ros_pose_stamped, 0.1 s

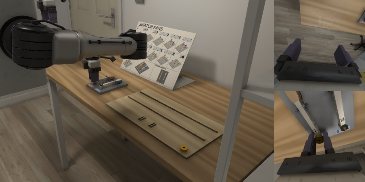R 402 136 52, 0 0 -100, -25 -97 0, 24. L 331 443 304, 0 0 -100, 0 -100 0, 94. Base. Camera -146 -890 538, 56 70 -44, 78 -63 0
right_pose: {position: {x: 0.4023, y: 0.1359, z: 0.0515}, orientation: {x: -0.992, y: 0.125, z: 0.000, w: 0.001}}
right_gripper: {position: 0.0237}
left_pose: {position: {x: 0.3315, y: 0.4431, z: 0.3043}, orientation: {x: 1.000, y: 0.000, z: 0.000, w: 0.000}}
left_gripper: {position: 0.0940}
base: {forward: 0.0000, left: 0.0000, turn_left: 0.000}

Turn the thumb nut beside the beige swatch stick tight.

right_pose: {position: {x: 0.4031, y: 0.1351, z: 0.0515}, orientation: {x: -0.925, y: 0.381, z: 0.000, w: 0.001}}
right_gripper: {position: 0.0003}
left_pose: {position: {x: 0.3316, y: 0.4430, z: 0.3042}, orientation: {x: 1.000, y: 0.000, z: 0.000, w: 0.000}}
base: {forward: 0.0000, left: 0.0002, turn_left: 0.000}
